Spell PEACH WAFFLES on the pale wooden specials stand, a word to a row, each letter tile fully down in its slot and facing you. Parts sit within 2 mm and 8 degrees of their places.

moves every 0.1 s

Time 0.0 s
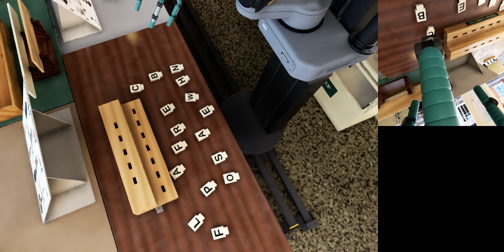C568 R466681426455577454579510439128e518573439

hold
B500505500
B500518500
B500534500
B500546500
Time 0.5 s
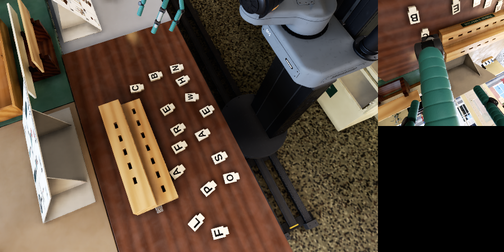C568 R469681417455576454579509439128e521573432

B500550500
B500546500
B500534500
B500516500
hold
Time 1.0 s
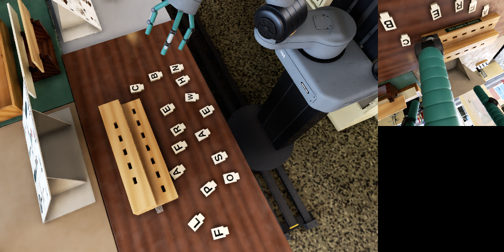C568 R477681399455577454579510439128e529573413

hold
hold
hold
hold
hold
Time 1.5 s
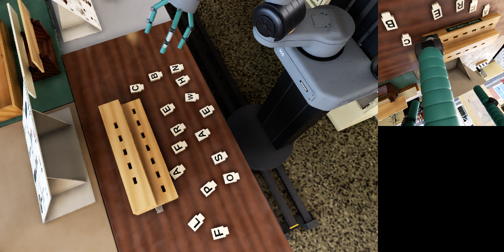C568 R476681400455577454579510439128e529573414

hold
hold
hold
R502507500503495500460
R505514501507491499460
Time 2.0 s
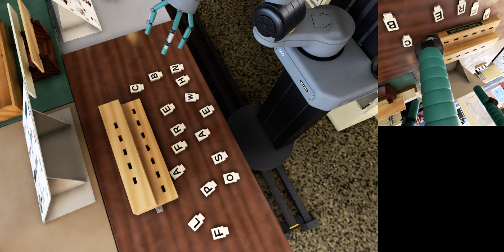C568 R477683401458578454582511443127e528573414

R506521502509487499460
R508526502511485499460
R509530502511485498460
R509532502511485497460
R508534502511484497460
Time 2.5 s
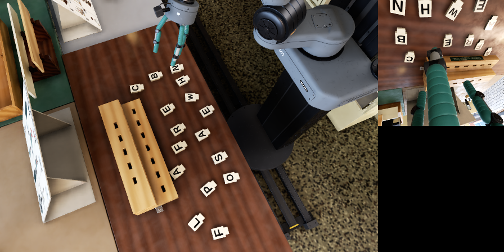C568 R481697401471587460593516468090e520579414

R508535502511484497463
R509536503510485497500
R509536503510485497500
R509536503511484497500
R507535502511484497500
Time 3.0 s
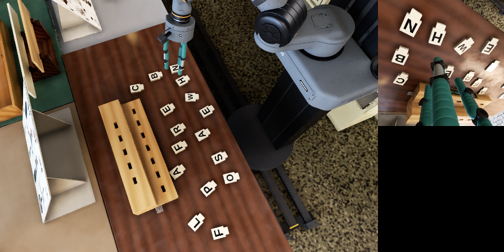C568 R486719403489595472599513504054e510591413

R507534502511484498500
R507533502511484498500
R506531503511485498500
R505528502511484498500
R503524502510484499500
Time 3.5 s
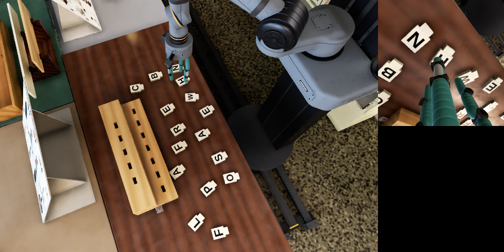C568 R489736404499599489593505536054e501604407

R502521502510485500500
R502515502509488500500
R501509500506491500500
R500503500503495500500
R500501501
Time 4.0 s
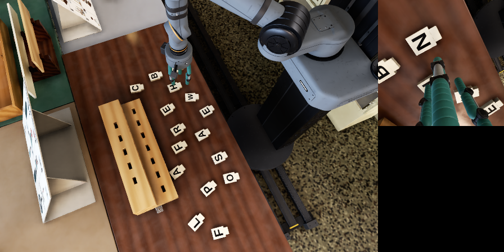C568 R489742404500600500586500552054e497610401

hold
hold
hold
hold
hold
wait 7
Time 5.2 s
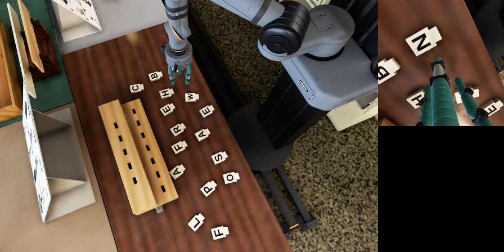C568 R489742405500600500586500552054e497610401

R491499492500504500500
R481499484500507500500
R477500481501509500500
R477499482500509500500
R478498482500509500500
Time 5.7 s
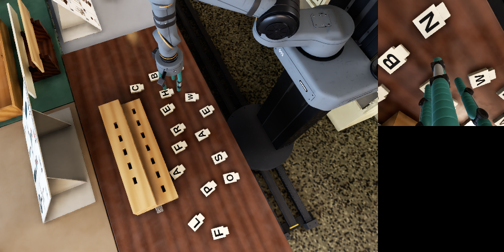C568 R480742396500600500592500539054e490610395

R478498483500509500500
R483499488e525511471
Re528511477
R497499498500500497500e529510482
Re528508484
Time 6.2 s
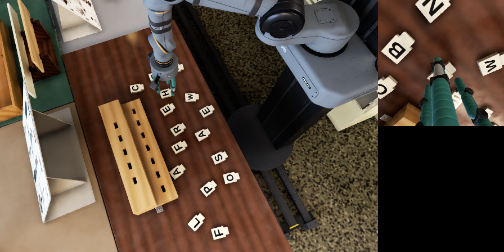C568 R475742392497600501594503533053e488610390

Re502501501
Re499500504
R499501500500500500500e501501498
hold
hold
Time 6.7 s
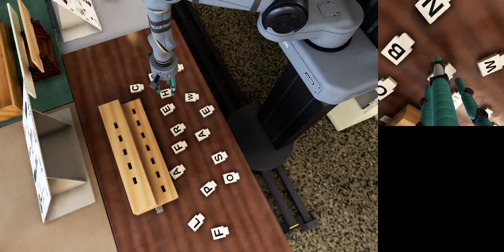C568 R475742392497600500594503533054e487610390

hold
hold
hold
hold
R500499500
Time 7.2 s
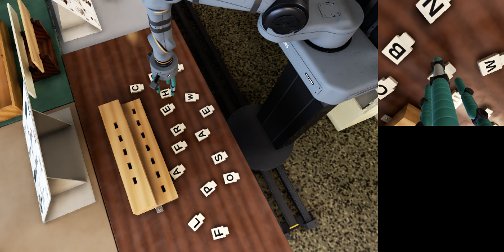C568 R475742392497600500594503533054e487610390

hold
R500499501
R500497500
R500488499
R500481500
